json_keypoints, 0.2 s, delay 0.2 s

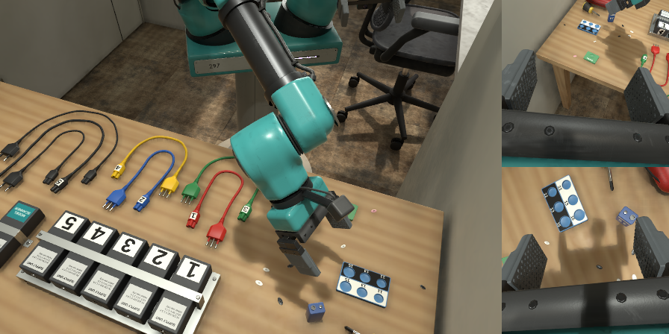R 866 -41 134, 47 46 -76, 70 -71 1, 93. L 476 141 301, 94 -14 -30, -18 -98 -10, 94. Camera 1143 -201 686, -63 10 -77, 15 99 0
{"right": {"points": [809.7, -95.5, 224.6, 826.3, -0.5, 133.4, 905.8, -81.2, 134.2]}, "left": {"points": [362.7, 158.0, 336.8, 465.6, 85.0, 295.4, 486.1, 196.5, 306.6]}}

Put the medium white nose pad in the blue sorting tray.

{"right": {"points": [804.2, -115.7, 211.1, 839.1, -38.7, 120.8, 881.4, -81.0, 120.9]}, "left": {"points": [362.7, 157.9, 336.9, 465.6, 84.9, 295.5, 486.2, 196.5, 306.6]}}
